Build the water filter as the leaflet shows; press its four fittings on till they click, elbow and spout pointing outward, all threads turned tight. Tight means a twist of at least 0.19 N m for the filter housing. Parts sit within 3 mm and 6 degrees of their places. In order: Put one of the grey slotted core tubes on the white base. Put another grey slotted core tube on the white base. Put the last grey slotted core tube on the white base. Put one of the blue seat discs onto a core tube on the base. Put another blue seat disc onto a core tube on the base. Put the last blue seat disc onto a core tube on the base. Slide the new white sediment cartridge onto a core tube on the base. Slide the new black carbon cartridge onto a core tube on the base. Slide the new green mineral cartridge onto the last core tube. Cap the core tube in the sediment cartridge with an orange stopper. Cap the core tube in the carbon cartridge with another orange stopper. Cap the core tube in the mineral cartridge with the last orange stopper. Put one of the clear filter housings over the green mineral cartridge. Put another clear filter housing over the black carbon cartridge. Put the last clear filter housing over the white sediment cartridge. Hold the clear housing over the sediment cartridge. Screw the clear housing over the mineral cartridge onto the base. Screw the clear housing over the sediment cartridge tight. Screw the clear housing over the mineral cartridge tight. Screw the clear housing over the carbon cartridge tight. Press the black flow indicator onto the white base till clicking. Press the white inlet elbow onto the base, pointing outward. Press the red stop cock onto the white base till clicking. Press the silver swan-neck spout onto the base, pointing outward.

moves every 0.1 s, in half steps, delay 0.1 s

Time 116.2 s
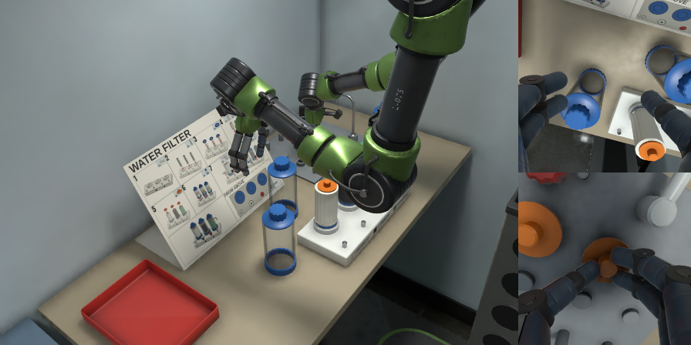C537 R530732595500600495483495402008t500488645i512514646m488513647e589632537 L485676501491600495550508586066t500542646i512459647m488459647e546642435

Rt500508497
Ri500494498
hold
hold
R500496498
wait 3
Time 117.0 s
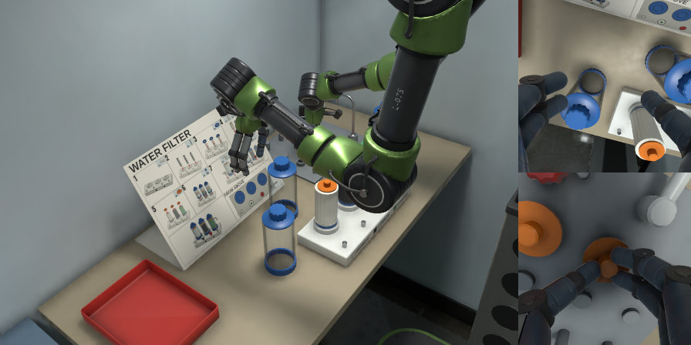C537 R530732595500600495483495402008t500488645i512514646m488513647e589632537 L485676501491600495550508586066t500542646i512459647m488459647e546642435

R500484498
R500466498
R503440494500498502500
R506418485500496500500
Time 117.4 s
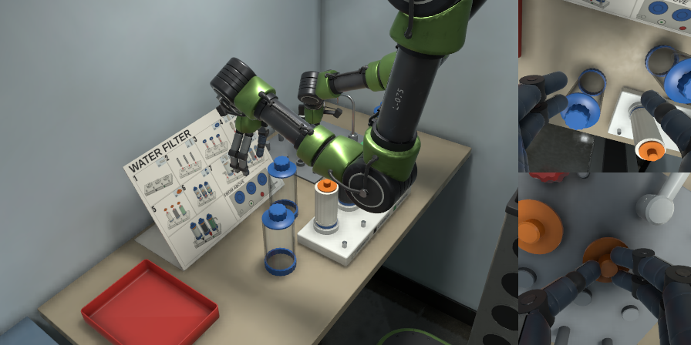C537 R530731595500600495483495402008t500488645i512514646m488513647e590632537 L485676501491600495550508586066t500542646i512459647m488459647e546642435

R512406451500488500500
R519400414500480498500
R528400377500472498500
R533400355500466498500
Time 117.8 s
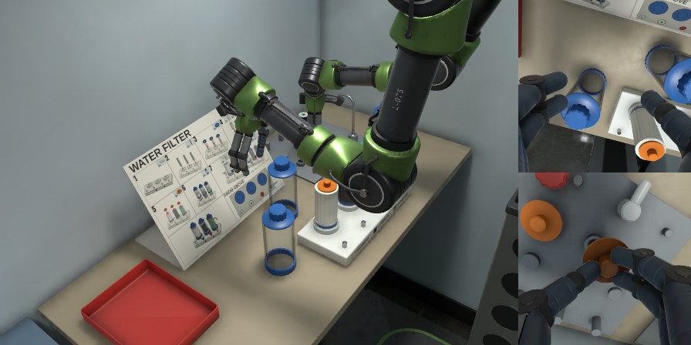C537 R531718589500600495488495401008t500488645i512514646m488513647e599638529 L485676501491600495550508586066t500542646i512459647m488459647e546642435

R536402345500462498500
R539402342500460498500
R539404340498460498500
R541410338498460498500
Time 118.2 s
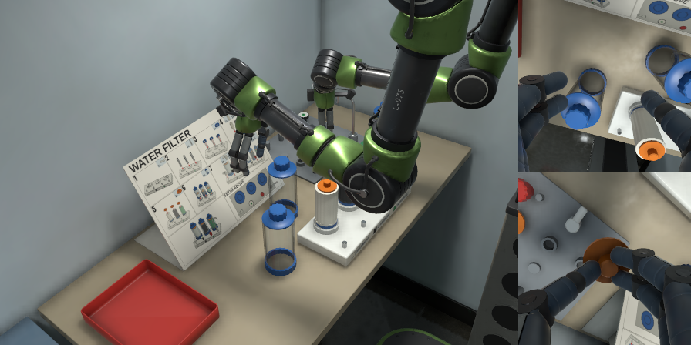C537 R536702567501600497507497400008t500488645i512514646m488513647e616642516 L485676500491600495550508586066t500542646i512459647m488459647e546642435

R541420338498460498500
R543434342498460498500
R539454358498464498500
R534470379498468500500
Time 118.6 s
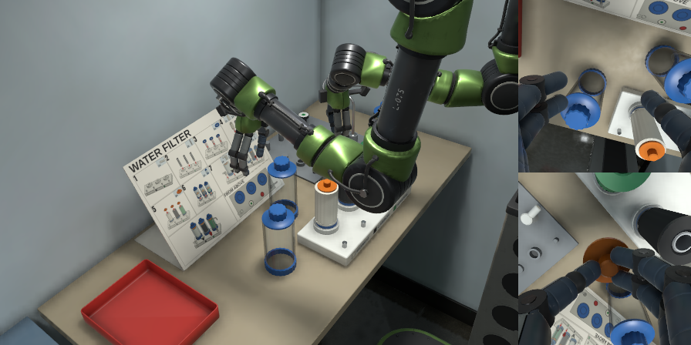C537 R542689542502600498528497404008t500488645i512514646m488513647e630643511 L485676501491600495550508586066t500542646i512459647m488459647e546642435

R526484411500476500500
R518492438500484500500
R511498465
R506500483
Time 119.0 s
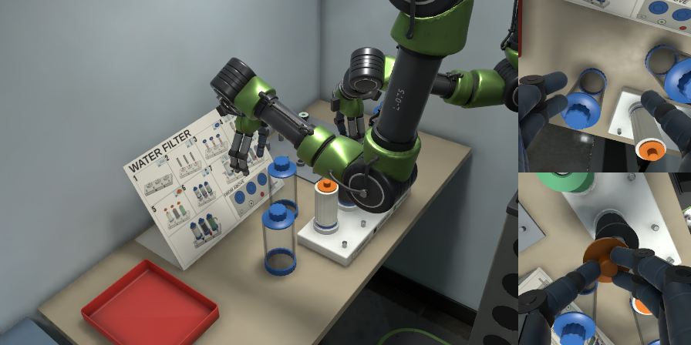C537 R546685526503600499541497409008t500488645i512514646m488513647e637642512 L485676500491600495550508586066t500542646i512459647m488459647e546642435

hold
R503500496498500500500
hold
hold
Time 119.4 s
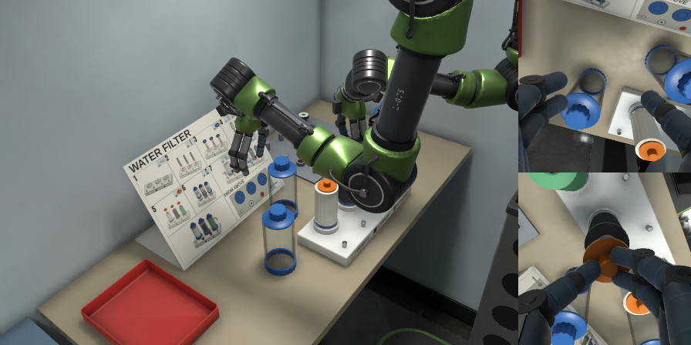C537 R547685524503600498543497410008t500488645i512514646m488513647e638642512 L485676501491600495550508586066t500542646i512459647m488459647e546642435

R502510498
R502520498
R502532498498500500500
R502538498
